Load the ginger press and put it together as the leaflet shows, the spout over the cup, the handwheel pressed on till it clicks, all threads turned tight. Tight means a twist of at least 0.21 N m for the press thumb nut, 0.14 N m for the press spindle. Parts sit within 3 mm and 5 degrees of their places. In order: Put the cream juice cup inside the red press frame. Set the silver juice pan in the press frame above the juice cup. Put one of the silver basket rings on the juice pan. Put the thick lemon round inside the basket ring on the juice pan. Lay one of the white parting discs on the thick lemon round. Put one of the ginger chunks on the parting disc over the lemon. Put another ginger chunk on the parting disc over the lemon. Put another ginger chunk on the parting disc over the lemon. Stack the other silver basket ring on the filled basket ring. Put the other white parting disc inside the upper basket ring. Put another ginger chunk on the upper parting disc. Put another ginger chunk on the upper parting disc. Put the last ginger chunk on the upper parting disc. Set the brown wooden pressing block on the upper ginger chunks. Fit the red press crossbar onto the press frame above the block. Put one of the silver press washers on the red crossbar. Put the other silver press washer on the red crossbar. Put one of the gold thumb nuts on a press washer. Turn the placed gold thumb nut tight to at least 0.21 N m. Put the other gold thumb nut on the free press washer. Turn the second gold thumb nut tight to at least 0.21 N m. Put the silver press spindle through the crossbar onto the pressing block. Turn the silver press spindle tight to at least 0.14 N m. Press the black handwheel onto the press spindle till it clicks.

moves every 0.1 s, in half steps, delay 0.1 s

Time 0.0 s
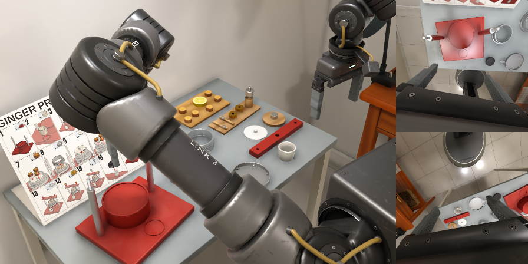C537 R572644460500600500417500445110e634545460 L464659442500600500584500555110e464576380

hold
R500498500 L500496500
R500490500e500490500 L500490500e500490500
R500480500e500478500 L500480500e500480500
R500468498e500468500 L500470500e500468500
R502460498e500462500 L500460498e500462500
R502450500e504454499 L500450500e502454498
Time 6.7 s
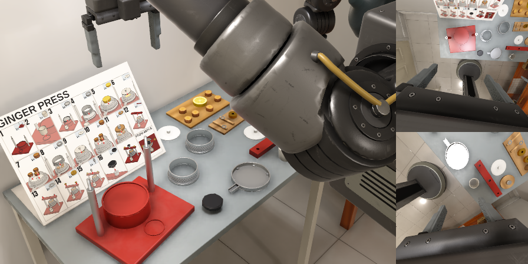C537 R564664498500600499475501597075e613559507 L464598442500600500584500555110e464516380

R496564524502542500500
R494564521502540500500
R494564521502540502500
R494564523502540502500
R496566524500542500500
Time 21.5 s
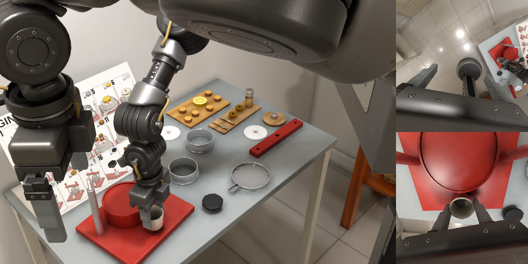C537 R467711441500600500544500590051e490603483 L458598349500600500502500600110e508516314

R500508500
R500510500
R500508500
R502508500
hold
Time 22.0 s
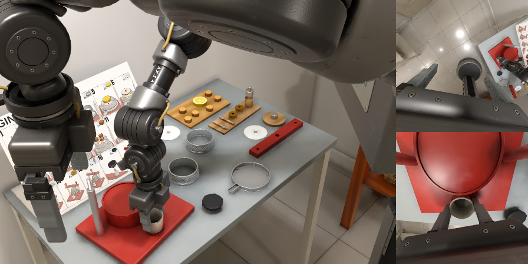C537 R467714441500600500545500590051e490605482 L458598349500600500502500600110e508516314

R500502500500500500515
hold
hold
hold
hold
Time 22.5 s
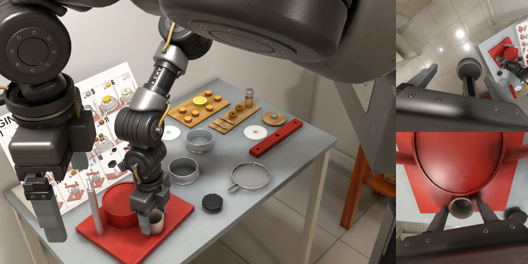C537 R467714441500600500544500590066e491605482 L458598349500600500502500600110e508516314

hold
R500478500
R500456500502502500500
R500428500502512500500
R504408503500522500500
R512394510500532500500
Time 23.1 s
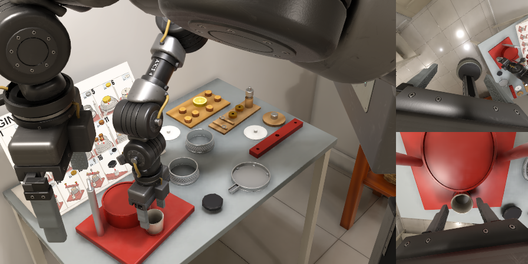C537 R467707441500600501547500588066e489600485 L457598349500600500502500600110e508516314

R527392521500536500507
R547402534500538498500e493442566
R563414549500540498500
R579436560500540498500e507456580
R588454566500540498500e511460579
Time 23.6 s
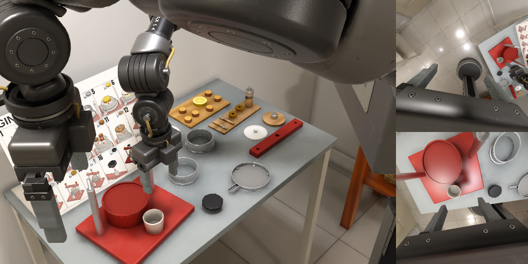C537 R475682447499600500571500571073e486586500 L458598349500600500502500600110e508516314

R595472571500540498500e516472574
R599480574500540498500
R599490574500540498500e523490569
R599500574500540498500e521486558
R597510573500540498500
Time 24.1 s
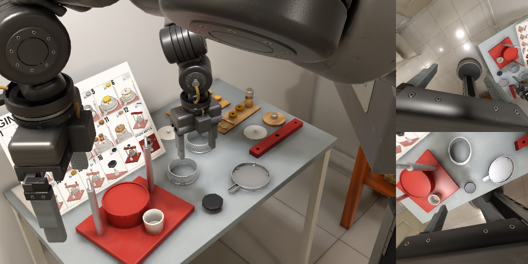C537 R497675464499600500590501543073e491580518 L458598349500600500502500600110e508516314

R599516572500540498500
R597526571500540498500
R592536568500538498500
R583556563500538498500
R572574553500538498500
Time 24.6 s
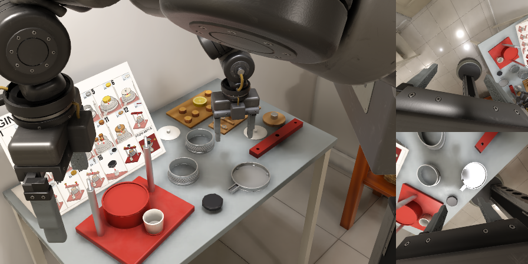C537 R520680481500600500599500511073e499586533 L458598349500600500502500600110e508516315

R554594538500540500500
R534604524500540500500
R516602513500536500500
R507592507500528500500
R502568502500516500500
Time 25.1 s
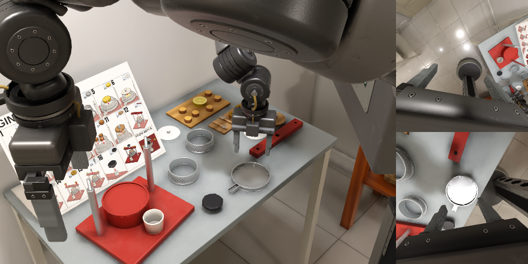C537 R532702490501600500598500478073e515605544 L458598349500600500502500600110e508516314

R498546500
R498522498
hold
hold
hold
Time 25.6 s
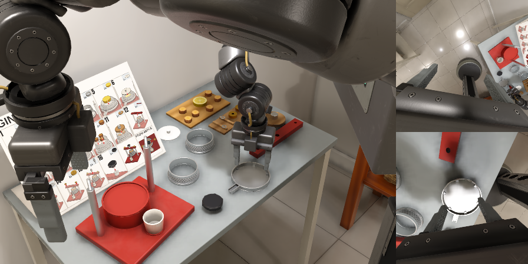C537 R532712490501600500596499471073e519612545 L458598349500600500502500600110e508516315

R500512500
R498528500500502502500
R498540498
R498542500
R500536500
R500526500500500500520
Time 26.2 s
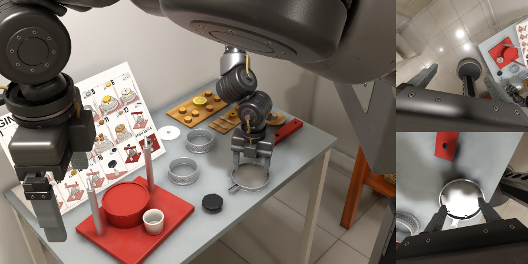C537 R532719490500600500595500470073e521615544 L458598349500600500502500600110e508516315

R500516498
R500510500
hold
hold
hold
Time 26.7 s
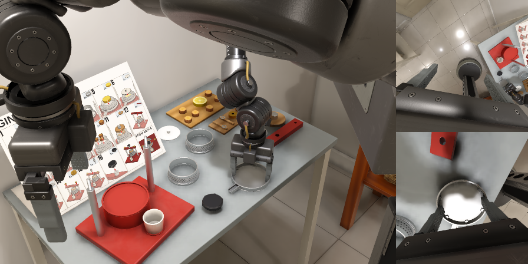C537 R532723490500600500595500470087e522617543 L458598349500600500502500600110e508516315

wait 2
R502484500e493488503
R502462500500496500500e487476506
R500430500500486500500e478460510
R500410500500474500500e472448509
R498392498500464500500e461436505
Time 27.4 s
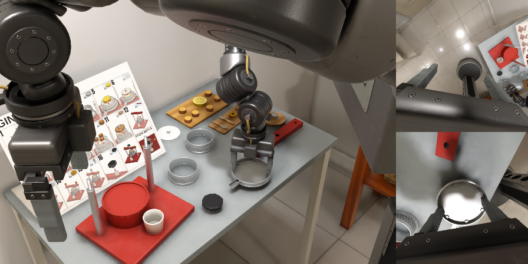C537 R532716490500600500596500474087e520614544 L457598349500600500502500600110e508516315

R498386498500460500500e454430496
R491384492500460500500e444424482
R480388486500460500500
R460400471502458498500
R441418455502458498500
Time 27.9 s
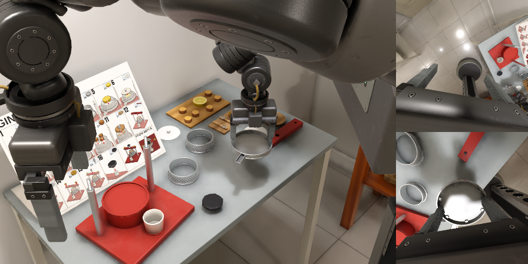C537 R530689489500600499600501505087e509596543 L458598349500600500502500600110e508516315

R421446442502460500500
R410468432500460500500
R407484429500460500500
R405490429500458500500
R405494429500458500500e465476433
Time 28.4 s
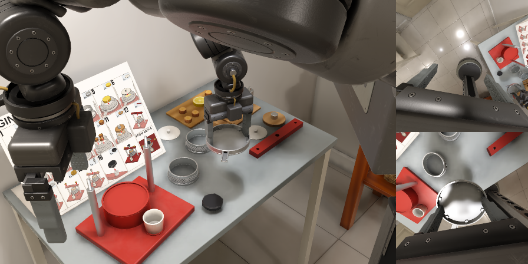C537 R512677475500600500592500539087e496584528 L457598349500600500502500600110e508516315

R405494429500460502500
R405494429500460502500
R402494433500460502500
R400496442500460500500
R394496454498460502500
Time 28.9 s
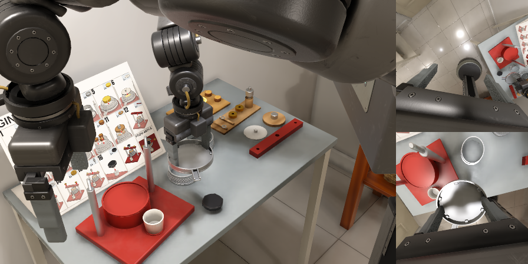C537 R488676458500600501573499568087e488579512 L458598349500600500502500600110e508516314

R389500471498460502500e486484449
R386504491500460502500e488484451
R387518509500460502500
R397536521500460502500
R417564522500460502500
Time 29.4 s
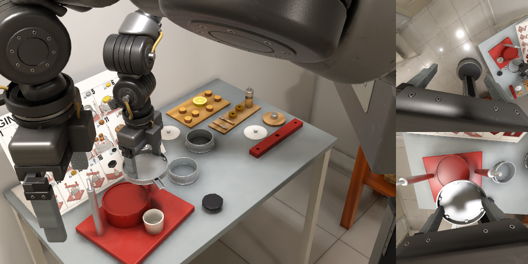C537 R461677452501600500546500589087e485577499 L458598349500600500502500600110e508516315

R442586519500460502500
R470594511500464502500
R487588506502470502500
R497566504
R502546502500494500500
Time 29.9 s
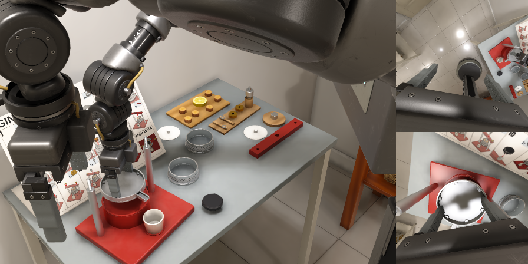C537 R448696455500600500516500599087e486590487 L457598349500600500502500600110e508516315

R504522503
hold
hold
R502500500
hold
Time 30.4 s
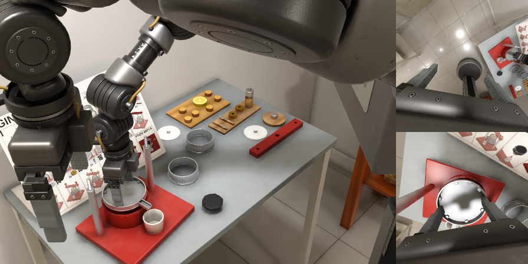C537 R448702456500600500514500599087e487594485 L457598349500600500502500600110e508516315

hold
R500498500
R500500500
R500506500
R500510500500498500500
R500510500
R500508500
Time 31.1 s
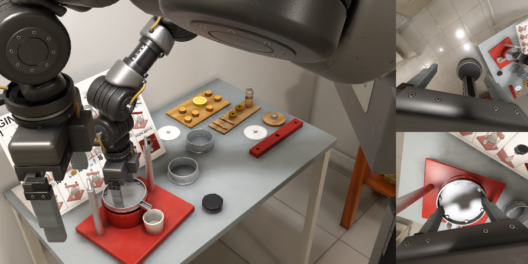C537 R448704456500600500513500599087e487596484 L457598349500600500502500600110e508516315

R502510500
R502508500
hold
hold
hold
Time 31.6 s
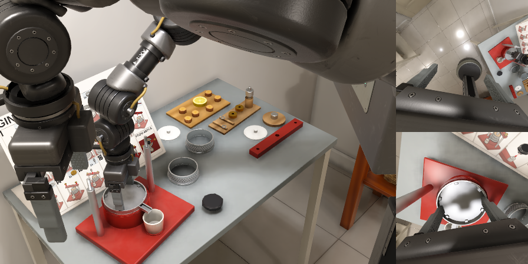C537 R448706456500600500513500599087e488597483 L458598349500600500502500600110e508516315

R500500500500500500490
R500500500500500500490
R500500500500500500490
R500500500500500500497
hold
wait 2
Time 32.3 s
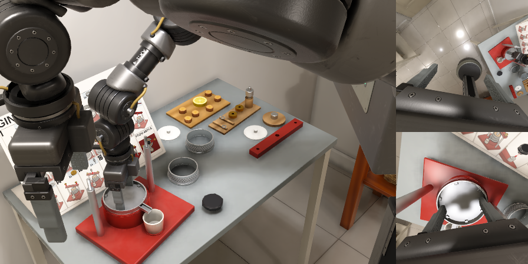C537 R448706456500600500513500599077e488597483 L458598349500600500502500600110e508516315

hold
hold
R502480500
R502458502502502500500
R499432516502506500500
R501418533500512500500e488428557
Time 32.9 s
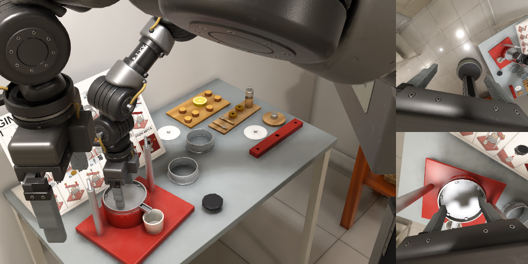C537 R448702456500600500513500599074e487594485 L457598349500600500502500600110e508516315

R499422563500516500500
R501440591500518500530
R502464610500518500500
R502480618498518500500
R502490620498516498500
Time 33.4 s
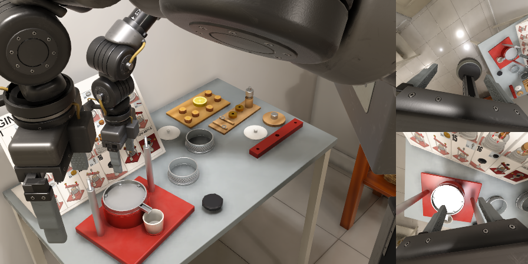C537 R448686472499600501526500597081e486580504 L458598349500600500502500600110e508516314

R506492619500518498500
R526496610500518500500
R551498596500518500500
R579502558500516500500e542486584
R603506517500516500500
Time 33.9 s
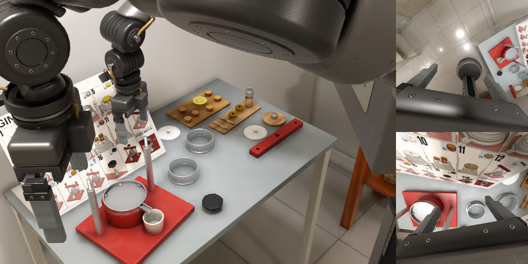C537 R453685500500600500540500592104e494578527 L457599349500600500502500600110e508516314

R613516483500518500500
R607530465500518500500
R589556464500518498500
R570582471500518498500
R543592483500516498500
